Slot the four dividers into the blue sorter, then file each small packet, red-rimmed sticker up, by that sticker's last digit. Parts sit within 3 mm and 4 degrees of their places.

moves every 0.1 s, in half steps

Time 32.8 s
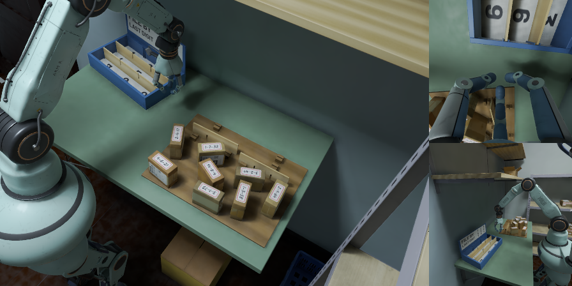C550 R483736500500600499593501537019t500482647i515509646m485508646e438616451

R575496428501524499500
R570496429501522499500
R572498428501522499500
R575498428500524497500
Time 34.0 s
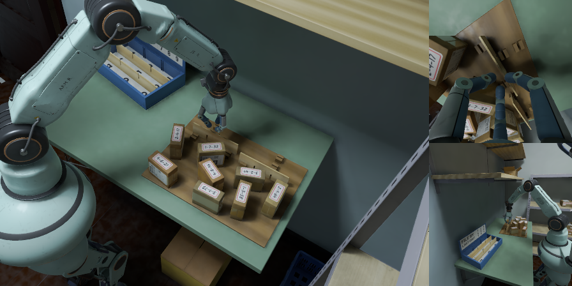C550 R522737461501600502600499498019t500482647i515509646m485508646e457620434

hold
hold
hold
hold
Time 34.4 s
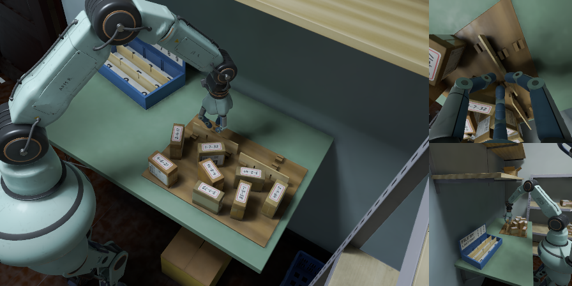C550 R522737461501600502600499498019t500482647i515509646m485508646e457620434

R500512500t500498499i501501500m499501500
R500526500
R501540501t500499500
R501548501
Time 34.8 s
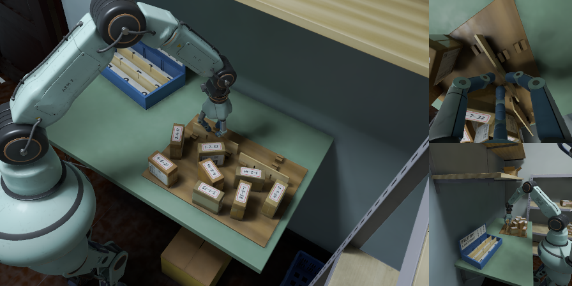C550 R522744461501600502600499498022t500481646i516509646m484509646e459623435

R500540500
R500526500
R500512500
hold
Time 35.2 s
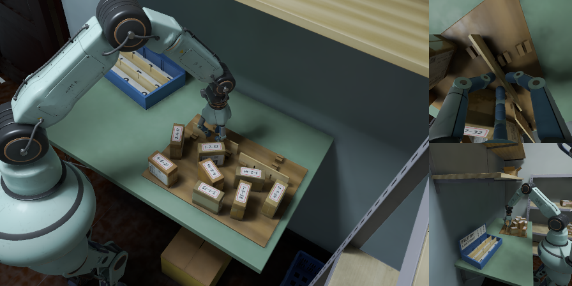C550 R522749461501600502600499498022t500481647i516509646m484509646e462626436

hold
Rt500505500i496498500m504498500
hold
Rt500505500i496498500
Rt500505500i496497500m504498500
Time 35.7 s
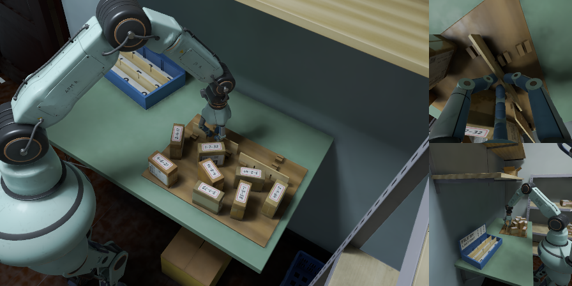C550 R522749461501600502600499498014t500486647i513508646m487507646e462626436

Rt500505500i496497500m504498500
Rt500505500i496497500m504498500
Ri499500500m504497500
Rt500500499m504497500
